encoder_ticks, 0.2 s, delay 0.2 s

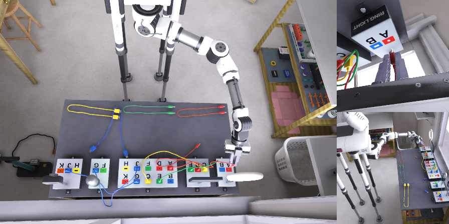R joints -71 86 98 64 -99 -42 25, 880 396 889, 63 -3 -77, 20 97 12, 12. Torso joints 668. Base. Camera 1049 -52 1980, -38 13 -92, 8 99 10
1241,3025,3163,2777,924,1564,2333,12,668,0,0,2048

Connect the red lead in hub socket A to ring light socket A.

1259,2995,3164,2742,921,1601,2252,0,669,0,0,2048
